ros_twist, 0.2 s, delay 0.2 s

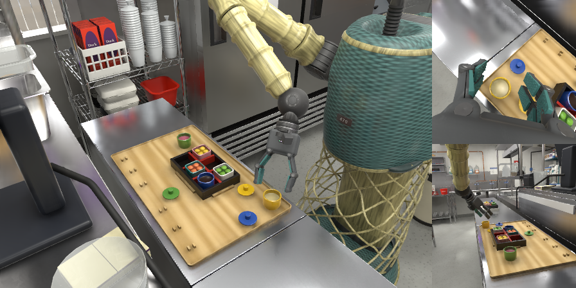R 599 77 96, 55 31 -78, 49 -87 0, 75. Base. Camera 1124 587 739, -45 -68 -57, -82 57 -4

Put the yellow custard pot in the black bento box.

twist: {linear: {x: 0.010, y: -0.003, z: -0.066}, angular: {x: -0.04, y: -0.01, z: 0.00}}
gripper: {position: 0.067}
cmd_vel: {linear: {x: 0.000, y: 0.000}, angular: {z: 0.00}}
